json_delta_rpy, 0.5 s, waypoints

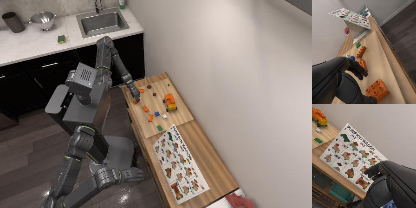R 359 -338 1152, 0 0 -100, 91 42 0, 81, tips 13 -10 103, 18 89 104, 3 90 105, -11 90 102, -24 88 86. L 247 319 880, 9 -8 -99, -74 67 -12, 44, tips 12 -11 105, 20 -67 105, 5 -68 105, -9 -34 56, -19 -34 49. Base. Camera 480 -497 2068, -4 55 -83, 99 10 2

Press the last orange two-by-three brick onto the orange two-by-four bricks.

{"right": {"position": {"x": 0.2, "y": -0.1, "z": -0.2}, "thumb": {"thumb_x": -0.1, "thumb_y": 0.1, "thumb_z": 0.0}}, "left": {"position": {"x": -0.3, "y": -1.3, "z": -19.9}, "rotation": {"roll": 0.0, "pitch": 0.1, "yaw": 0.0}, "grip": 0.53, "thumb": {"thumb_x": 0.0, "thumb_y": -1.6, "thumb_z": 0.0}, "index": {"index_x": 0.0, "index_y": 1.6, "index_z": 0.0}, "middle": {"middle_x": 0.0, "middle_y": 1.1, "middle_z": 0.0}, "ring": {"ring_x": -0.1, "ring_y": 0.2, "ring_z": -0.7}, "little": {"little_x": 0.6, "little_y": 0.5, "little_z": 0.5}}, "base": {"forward": 0.0, "left": -0.1, "turn_left": 0.0}}
